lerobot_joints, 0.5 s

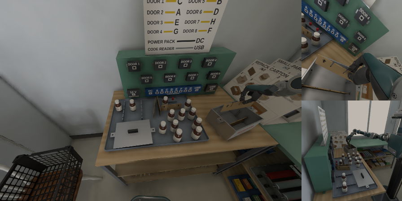R joints 43 76 -26 80 85 -66 -15, 557 -501 189, 6 1 -100, 98 18 6, 0, tips 14 40 124, 22 52 126, 6 53 125, -10 43 56, -22 42 51. Torso joints 673. Base. Camera 135 -3 579, 73 3 -69, 4 -100 0
{"j1.pos": 42.8, "j2.pos": 75.8, "j3.pos": -25.5, "j4.pos": 80.4, "j5.pos": 85.5, "j6.pos": -66.2, "j7.pos": -14.6, "grip.pos": 0, "thumb_x.pos": 13.9, "thumb_y.pos": 39.8, "thumb_z.pos": 123.6, "index_x.pos": 22.0, "index_y.pos": 51.5, "index_z.pos": 125.7, "middle_x.pos": 5.8, "middle_y.pos": 53.0, "middle_z.pos": 124.7, "ring_x.pos": -10.3, "ring_y.pos": 43.0, "ring_z.pos": 55.9, "little_x.pos": -21.9, "little_y.pos": 41.8, "little_z.pos": 50.6, "t1.pos": 672.6, "forward.pos": 0.0, "left.pos": 0.0, "turn_left.pos": 0.0}

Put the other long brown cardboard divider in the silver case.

{"j1.pos": 36.8, "j2.pos": 76.6, "j3.pos": -25.2, "j4.pos": 81.1, "j5.pos": 87.6, "j6.pos": -59.2, "j7.pos": -14.2, "grip.pos": 0, "thumb_x.pos": 17.6, "thumb_y.pos": 60.2, "thumb_z.pos": 114.7, "index_x.pos": 19.9, "index_y.pos": 38.4, "index_z.pos": 119.9, "middle_x.pos": 5.5, "middle_y.pos": 44.4, "middle_z.pos": 119.8, "ring_x.pos": -10.7, "ring_y.pos": 42.6, "ring_z.pos": 55.6, "little_x.pos": -21.4, "little_y.pos": 41.8, "little_z.pos": 50.5, "t1.pos": 672.6, "forward.pos": 0.1, "left.pos": 0.1, "turn_left.pos": 0.0}
